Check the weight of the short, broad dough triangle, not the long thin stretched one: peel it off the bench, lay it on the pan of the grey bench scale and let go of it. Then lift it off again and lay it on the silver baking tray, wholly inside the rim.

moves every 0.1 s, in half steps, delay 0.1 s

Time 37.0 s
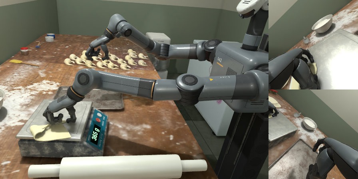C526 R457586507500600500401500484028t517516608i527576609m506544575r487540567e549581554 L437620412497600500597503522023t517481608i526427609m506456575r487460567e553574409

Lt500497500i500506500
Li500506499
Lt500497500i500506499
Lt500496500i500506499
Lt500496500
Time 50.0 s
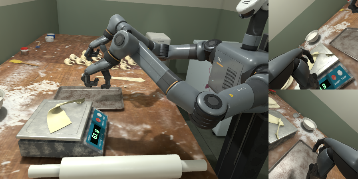C526 R456586502498600500401498487024t517518608i526574609m506544575r487540567e547581549 L472588427499600500600501502020t517479608i526429609m506456575r487460566e564577374

R486502414499510511500 L563486423501494498500e549502431
R485502412500510512500 L563488423499494497500
R485506412500512512500 L565488424499496497500
R484508413499512513500 L566490422501496498500
R483512415499510513500 L566490422501494498500
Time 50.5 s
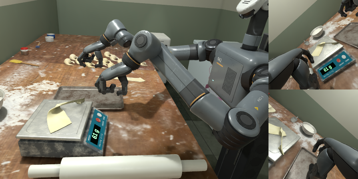C526 R452587478488599500401488497024t517518608i526574609m506544575r487540567e542581533 L490584407499600500600501507020t517479608i526429609m506456575r487460566e580578356

R481518419500510512500 L566490422
R480524425499512511500 L564492426499496497500
R478530428500512512500 L559492430499496497500
R477536437500510512500 L547494444500496500500
R478536445501510510500e502494442 L535496458
